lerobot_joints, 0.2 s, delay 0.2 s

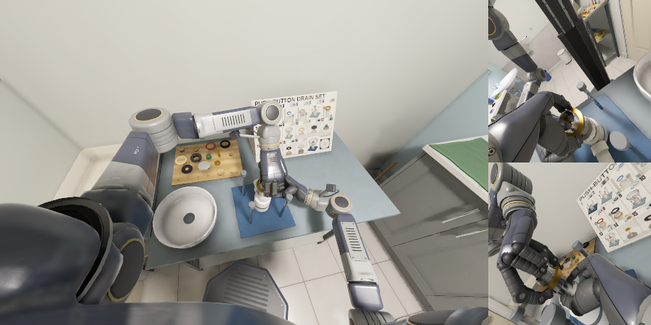R joints 67 16 -77 85 99 -68 -4, 409 -1 138, -41 90 -14, 91 41 0, 11, tips 14 27 124, 15 62 124, 7 45 62, -10 43 56, -22 42 51. L joints 15 83 -90 72 120 -94 -99, 404 9 176, 0 0 -100, 91 41 0, 45, tips 19 -18 124, 23 -79 125, 5 -77 125, -10 -40 58, -21 -40 53. Torso joints 630. Base. Head 13 52. Camera 108 14 665, 60 14 -79, 23 -97 0
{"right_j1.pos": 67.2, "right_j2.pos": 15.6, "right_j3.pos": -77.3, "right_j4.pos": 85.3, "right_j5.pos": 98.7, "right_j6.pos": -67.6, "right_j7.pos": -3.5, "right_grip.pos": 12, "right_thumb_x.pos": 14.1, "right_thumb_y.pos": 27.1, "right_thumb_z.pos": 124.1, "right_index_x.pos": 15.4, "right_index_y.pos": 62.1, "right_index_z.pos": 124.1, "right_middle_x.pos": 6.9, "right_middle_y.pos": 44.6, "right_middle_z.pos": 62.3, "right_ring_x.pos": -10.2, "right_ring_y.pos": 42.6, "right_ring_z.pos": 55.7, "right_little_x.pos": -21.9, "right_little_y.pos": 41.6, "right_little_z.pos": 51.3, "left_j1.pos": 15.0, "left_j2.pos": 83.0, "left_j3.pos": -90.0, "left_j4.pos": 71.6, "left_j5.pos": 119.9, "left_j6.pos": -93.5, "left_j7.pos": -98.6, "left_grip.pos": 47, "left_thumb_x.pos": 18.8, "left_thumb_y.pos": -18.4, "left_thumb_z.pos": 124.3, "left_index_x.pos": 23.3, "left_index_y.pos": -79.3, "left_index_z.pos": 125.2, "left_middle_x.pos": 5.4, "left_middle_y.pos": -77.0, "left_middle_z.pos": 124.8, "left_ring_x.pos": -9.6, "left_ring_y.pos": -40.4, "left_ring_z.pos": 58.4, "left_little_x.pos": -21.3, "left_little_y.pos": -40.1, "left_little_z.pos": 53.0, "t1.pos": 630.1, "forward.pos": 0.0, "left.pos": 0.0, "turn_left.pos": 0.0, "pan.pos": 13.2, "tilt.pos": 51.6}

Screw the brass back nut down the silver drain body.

{"right_j1.pos": 66.8, "right_j2.pos": 15.4, "right_j3.pos": -77.6, "right_j4.pos": 85.5, "right_j5.pos": 98.6, "right_j6.pos": -67.4, "right_j7.pos": -3.5, "right_grip.pos": 0, "right_thumb_x.pos": 17.1, "right_thumb_y.pos": 50.1, "right_thumb_z.pos": 116.8, "right_index_x.pos": 18.4, "right_index_y.pos": 46.3, "right_index_z.pos": 119.0, "right_middle_x.pos": 6.9, "right_middle_y.pos": 44.6, "right_middle_z.pos": 63.7, "right_ring_x.pos": -10.5, "right_ring_y.pos": 42.1, "right_ring_z.pos": 55.9, "right_little_x.pos": -21.3, "right_little_y.pos": 40.7, "right_little_z.pos": 51.5, "left_j1.pos": 14.5, "left_j2.pos": 83.1, "left_j3.pos": -90.0, "left_j4.pos": 71.2, "left_j5.pos": 119.9, "left_j6.pos": -94.4, "left_j7.pos": -99.8, "left_grip.pos": 31, "left_thumb_x.pos": 14.3, "left_thumb_y.pos": -44.4, "left_thumb_z.pos": 117.8, "left_index_x.pos": 22.7, "left_index_y.pos": -63.8, "left_index_z.pos": 123.2, "left_middle_x.pos": 6.0, "left_middle_y.pos": -65.7, "left_middle_z.pos": 121.8, "left_ring_x.pos": -10.1, "left_ring_y.pos": -41.7, "left_ring_z.pos": 56.3, "left_little_x.pos": -21.2, "left_little_y.pos": -40.9, "left_little_z.pos": 51.3, "t1.pos": 630.1, "forward.pos": 0.0, "left.pos": 0.1, "turn_left.pos": 0.0, "pan.pos": 13.2, "tilt.pos": 51.6}
